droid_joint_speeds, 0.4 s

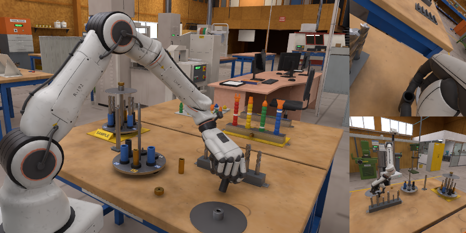R joints 29 32 98 -64 69 99, 502 -403 48, 0 -1 -100, -49 -87 1, 10, tips 24 43 155, 25 86 157, 9 64 89, -14 60 80, -31 59 73. Torso joints 496. Base. Camera -402 -498 539, 91 30 -28, 32 -95 3

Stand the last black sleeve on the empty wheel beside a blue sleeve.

[0.00, -0.01, -0.03, 0.01, 0.06, -0.06, 1.00, 0.000, 0.000, 0.000, 0.000, 0.000, 0.000, 0.000, 0.000, 0.000, 0.000, 0.000, 0.000, 0.000, 0.000, 0.000, 0.000, 0.000, 0.000, 0.000]
